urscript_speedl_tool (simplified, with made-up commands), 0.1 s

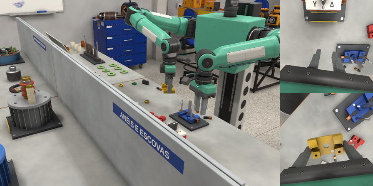R 145 501 1216, 0 100 0, 4 0 -100, 89. L 245 486 935, 0 100 0, -38 0 92, 32. Base. Camera 622, 0 40 91, 100 -1 0

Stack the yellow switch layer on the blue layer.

right: speedl(in_tool([0.110, 0.193, -0.061, -0.06, 0.00, -0.76]), a=5)
right: rq_move(71)
left: speedl(in_tool([0.013, -0.174, 0.023, -0.01, 0.07, 1.85]), a=5)
left: rq_move(181)
set_base([0.000, 0.000, 0.00])
